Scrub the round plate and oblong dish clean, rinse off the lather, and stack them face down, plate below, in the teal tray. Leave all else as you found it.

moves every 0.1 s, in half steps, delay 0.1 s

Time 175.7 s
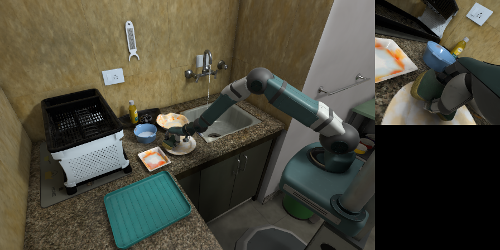C535 R474684467470595504423474558033t515521625i522570626m504569625e564574425

R505514516499502498500
R499514470499496498500
R497514444500492497500
R495512442500490497500
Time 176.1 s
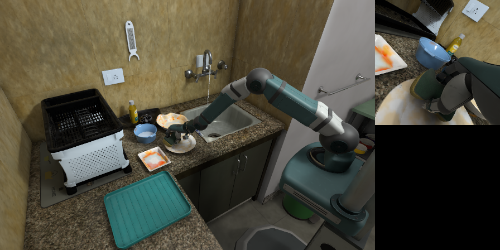C535 R475684471470595504424473560034t515521625i522570626m504569626e564575427

R500512484500498497500
R505512529499506498500
R508512555499508498500
R509512557499508498500
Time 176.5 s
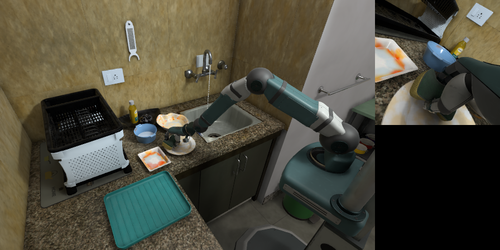C535 R474684467470595504423474558034t516521625i522570626m504569626e564574425

R504512518499502498500
R501512472499496498500
R497512444500492497500
R497512444500492497500
